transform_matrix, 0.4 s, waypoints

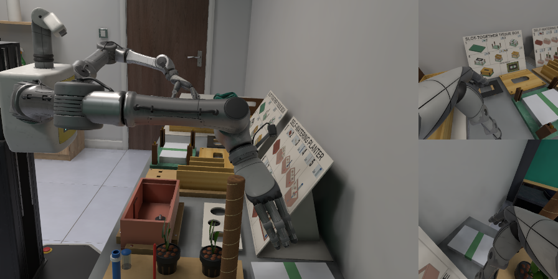R 754 -638 144, 39 4 -92, 8 -100 -1, 104, tips 8 -17 129, 24 118 133, 7 120 131, -11 121 127. L 548 338 185, -3 -50 -87, -100 7 0, 104, tips 9 10 133, 25 -112 135, 7 -113 135, -11 -113 131. Base. Camera 536 -1301 539, 8 95 -30, 100 -7 5
right matrix: 0.916 0.075 0.395 0.754 0.066 -0.997 0.037 -0.638 0.396 -0.008 -0.918 0.144; gripper: 0.104; thumb: 0.008 -0.017 0.129; index: 0.024 0.118 0.133; middle: 0.007 0.120 0.131; ring: -0.011 0.121 0.127
left matrix: -0.061 -0.998 -0.035 0.548 -0.864 0.070 -0.498 0.338 0.499 0.000 -0.867 0.185; gripper: 0.104; thumb: 0.009 0.010 0.133; index: 0.025 -0.112 0.135; middle: 0.007 -0.113 0.135; ring: -0.011 -0.113 0.131
base: 0.000 0.000 0.000

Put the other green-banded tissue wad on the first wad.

right matrix: 0.911 0.075 0.406 0.777 0.069 -0.997 0.030 -0.671 0.407 0.001 -0.914 0.102; index: 0.025 0.122 0.129
left matrix: -0.061 -0.997 -0.036 0.548 -0.863 0.071 -0.499 0.338 0.501 0.000 -0.866 0.184
